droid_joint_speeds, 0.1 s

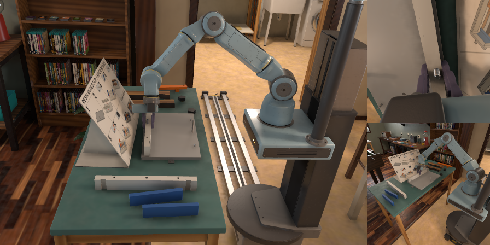R joints 11 50 27 90 -12 48 -97, 629 128 850, 0 36 -93, 100 1 0, 23. Torso joints 478. Base. Camera 598 1338 1555, -7 -87 -49, -100 6 5

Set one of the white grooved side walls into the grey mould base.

[-0.03, 0.02, -0.03, -0.01, -0.01, -0.02, 0.03, 0.49, -0.001, 0.000, 0.000, 0.00]
